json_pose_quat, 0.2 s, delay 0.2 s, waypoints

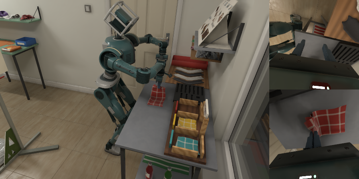R 393 -49 862, 0 9 -100, 4 -99 -9, 3. L 347 260 903, 0 -17 -99, 100 1 0, 60. Base. Camera 573 -1355 1629, -24 82 -52, 95 30 2
{"right": {"position": [0.393, -0.049, 0.862], "rotation": [0.047, -0.999, -0.019, -0.001], "gripper": 0.003}, "left": {"position": [0.347, 0.260, 0.903], "rotation": [0.057, 0.701, 0.708, -0.060], "gripper": 0.060}, "base": [0.000, 0.000, 0.000]}

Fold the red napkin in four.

{"right": {"position": [0.394, -0.083, 0.863], "rotation": [0.115, -0.993, -0.019, 0.003], "gripper": 0.000}, "left": {"position": [0.348, 0.260, 0.903], "rotation": [0.052, 0.704, 0.706, -0.055]}}
